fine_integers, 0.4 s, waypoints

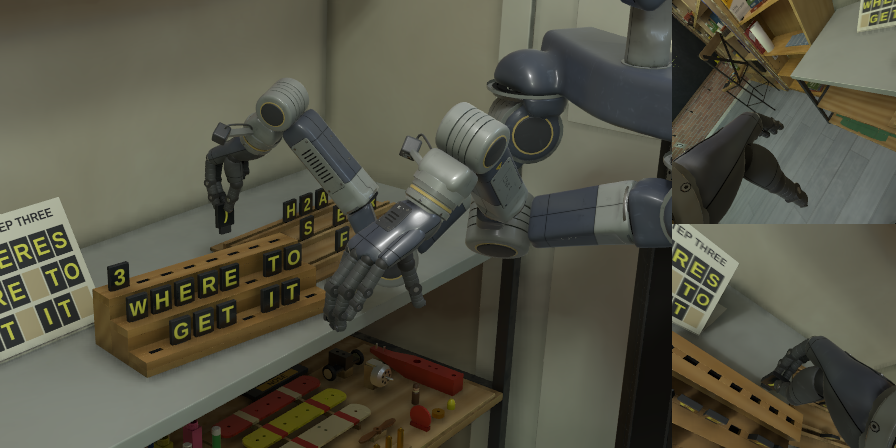R 488 -493 189, 2 -8 -100, 34 -94 8, 3, tips 15 38 124, 24 57 125, 6 56 125, -10 43 56, -22 42 51. L 505 114 261, 0 0 -100, -100 0 0, 96, tips 15 12 123, 21 -106 124, 4 -106 125, -13 -107 122, -28 -104 102. Base. Camera 1078 1220 843, -40 -85 -36, -91 42 2
48791,-49277,18890,30161,5334,171,297,1496,3839,12398,2389,5658,12506,596,5613,12522,-985,4319,5556,-2189,4189,5051,50509,11431,26067,-22205,22216,46,9600,1510,1200,12309,2108,-10567,12423,401,-10620,12530,-1251,-10690,12154,-2811,-10438,10222,0,0,0

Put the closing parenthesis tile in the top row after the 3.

63416,-43004,19429,30238,4811,197,0,1675,5478,11791,2237,4903,12225,539,4825,12141,-998,4257,5578,-2124,4106,5092,50520,11437,26060,-22205,22221,24,9600,1510,1200,12309,2108,-10567,12423,401,-10620,12530,-1251,-10690,12154,-2811,-10438,10222,1,2,4
